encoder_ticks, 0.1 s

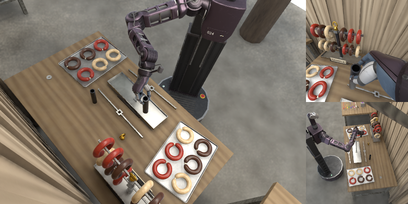R joints 60 62 -55 101 51 -62 91, 591 -273 302, 32 48 -82, 77 -63 -7, 12, tips 13 22 104, 13 56 105, 6 37 52, -8 36 47, -18 35 43. Torso joints 707. Base. Camera 1097 -230 1158, -51 -1 -86, -22 97 12
2726,2751,1424,3198,2628,1343,3078,12,13,22,104,13,56,105,6,37,52,-8,36,47,-18,35,43,707,0,0,2048

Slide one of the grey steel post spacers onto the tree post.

2728,2764,1428,3216,2635,1339,3076,0,15,40,98,16,37,98,6,38,52,-8,37,47,-18,35,43,707,0,0,2048
